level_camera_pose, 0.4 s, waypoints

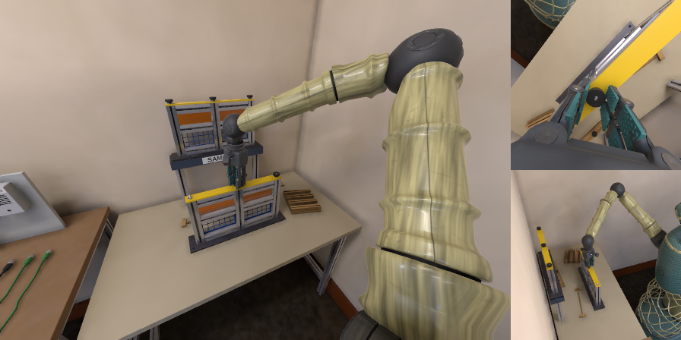R -77 397 592, -2 100 -2, -79 0 62, 29. Base. Head -31 30. Camera 679, 0 50 87, 100 0 0
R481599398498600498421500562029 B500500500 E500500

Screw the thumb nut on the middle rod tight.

R481599398498600498426500568019
